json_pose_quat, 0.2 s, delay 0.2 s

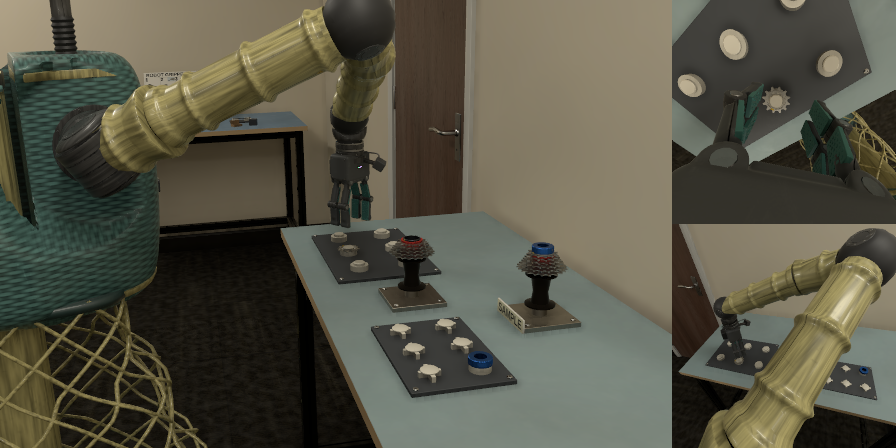R 610 -122 106, 0 0 -100, -91 -42 0, 62. Base. Camera -95 -1577 564, 40 87 -28, 91 -42 -3
{"arm": {"position": [0.610, -0.122, 0.106], "rotation": [0.000, 0.842, -0.540, -0.003], "gripper": 0.062}, "base": [0.000, 0.000, 0.000]}

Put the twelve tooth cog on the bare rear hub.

{"arm": {"position": [0.610, -0.103, 0.058], "rotation": [-0.004, 0.778, -0.628, -0.005]}}
